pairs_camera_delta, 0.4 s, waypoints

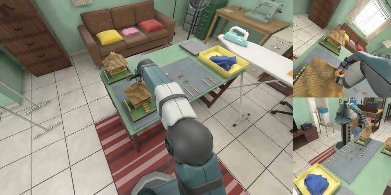R -48 -102 738, -1 58 81, -27 -79 56, 20, tips 15 30 124, 24 64 125, 7 65 125. Base. Head 72 54. Camera 803, 0 -58 -81

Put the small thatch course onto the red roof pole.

position x=+0 y=+2 z=+3 rotation rx=+0.0 ry=-0.1 rz=+0.0 grip=+3 thumb thumb_x=+0 thumb_y=-2 thumb_z=+0 index index_x=+0 index_y=+2 index_z=+0 middle middle_x=+0 middle_y=+2 middle_z=+0
